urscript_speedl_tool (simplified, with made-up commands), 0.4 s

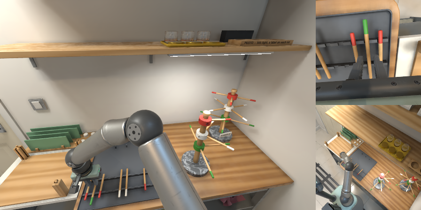R -325 662 356, -1 100 9, -99 1 -15, 23. Base. Head -9 30. Camera 724, 0 51 86, 100 0 0

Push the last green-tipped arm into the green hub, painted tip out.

speedl(in_tool([0.000, 0.000, 0.041, 0.00, 0.00, 0.00]), a=5)
rq_move(203)
set_base([0.000, 0.000, 0.000])
set_head([0.00, 0.00])
